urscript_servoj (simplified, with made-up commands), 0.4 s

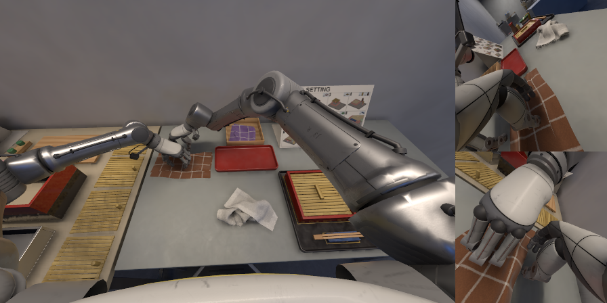R joints 93 7 -131 55 13 24 93, 655 197 860, 1 2 -100, 12 99 2, 41, tips 14 22 134, 25 80 135, 6 80 135, -11 80 132. L joints 48 60 -61 108 97 -53 -48, 562 203 853, 2 -1 -100, 4 100 -1, 42, tips 14 -22 134, 25 -80 135, 7 -80 135, -11 -80 131. Torso joints 758. Base. Head -3 50. Camera 134 -1 1452, 64 -3 -77, -5 -100 0
right: servoj([1.6244, 0.1145, -2.2793, 0.9614, 0.2202, 0.4116, 1.6191])
right: rq_move(153)
right: set_thumb([0.014, 0.022, 0.134])
right: set_index([0.025, 0.080, 0.135])
right: set_middle([0.006, 0.080, 0.135])
right: set_ring([-0.011, 0.080, 0.132])
left: servoj([0.8302, 1.0532, -1.0632, 1.8843, 1.6889, -0.9227, -0.8397])
left: rq_move(152)
left: set_thumb([0.014, -0.022, 0.134])
left: set_index([0.025, -0.080, 0.135])
left: set_middle([0.007, -0.080, 0.135])
left: set_ring([-0.011, -0.080, 0.131])
set_torso([0.758])
set_base([0.000, 0.000, 0.0000])
set_head([-0.0513, 0.8730])

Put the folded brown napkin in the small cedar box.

right: servoj([1.6307, 0.1172, -2.2835, 0.9924, 0.2306, 0.3570, 1.6599])
right: rq_move(152)
left: servoj([0.8377, 1.0406, -1.0617, 1.8602, 1.7107, -0.9447, -0.8740])
left: set_thumb([0.013, -0.021, 0.134])
set_head([-0.0497, 0.8729])
